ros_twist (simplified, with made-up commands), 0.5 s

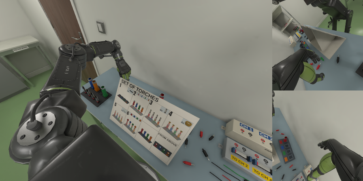R 489 -129 532, -1 -1 -100, 86 50 -1, 96, tips 15 -12 123, 21 106 124, 4 106 125, -13 107 122, -28 104 102. L 457 455 155, 1 -1 -100, 30 95 -1, 42, tips 15 -18 125, 24 -75 125, 6 -75 125, -10 -40 66, -21 -39 59. Base. Head 38 47. Camera 87 51 622, 54 42 -73, 62 -79 0

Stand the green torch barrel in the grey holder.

right_twist: {linear: {x: -0.002, y: 0.000, z: 0.001}, angular: {x: 0.00, y: 0.00, z: 0.00}}
right_gripper: {position: 0.096}
right_thumb: {thumb_x: 0.000, thumb_y: 0.000, thumb_z: 0.000}
right_index: {index_x: 0.000, index_y: 0.000, index_z: 0.000}
right_middle: {middle_x: 0.000, middle_y: 0.000, middle_z: 0.000}
right_ring: {ring_x: 0.000, ring_y: 0.000, ring_z: 0.000}
right_little: {little_x: 0.000, little_y: 0.000, little_z: 0.000}
left_twist: {linear: {x: -0.192, y: 0.161, z: -0.024}, angular: {x: 0.01, y: 0.01, z: -0.07}}
left_gripper: {position: 0.042}
left_thumb: {thumb_x: 0.000, thumb_y: 0.000, thumb_z: 0.000}
left_index: {index_x: 0.000, index_y: 0.000, index_z: 0.000}
left_middle: {middle_x: 0.000, middle_y: 0.000, middle_z: 0.000}
left_ring: {ring_x: 0.000, ring_y: 0.000, ring_z: 0.000}
left_little: {little_x: 0.000, little_y: 0.000, little_z: 0.000}
cmd_vel: {linear: {x: 0.000, y: 0.000}, angular: {z: 0.000}}
head: {pan: 0.00, tilt: 0.00}
